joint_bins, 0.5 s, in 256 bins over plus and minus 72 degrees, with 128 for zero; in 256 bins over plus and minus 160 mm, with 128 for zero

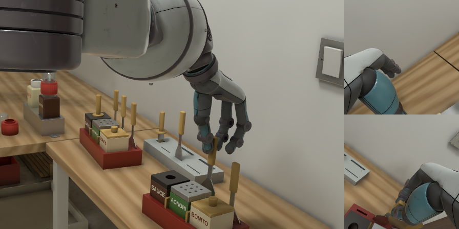R joints 132 64 -113 113 66 -51 48, 736 -285 175, 1 1 -100, 98 19 1, 10, tips 30 47 154, 30 72 154, 6 83 154. L joints 36 70 13 119 68 -87 23, 602 500 264, 0 0 -100, -100 0 0, 119, tips 21 14 152, 30 -130 154, 6 -130 154. Torso joints 459. Base. Camera 221 -1101 516, 43 85 -29, 90 -43 7

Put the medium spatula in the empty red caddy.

125 128 128 129 123 129 132 0 128 128 128 128 128 128 128 128 128 128 128 128 128 128 128 128 255 128 128 128 128 128 128 128 128 128 128 128 128 128
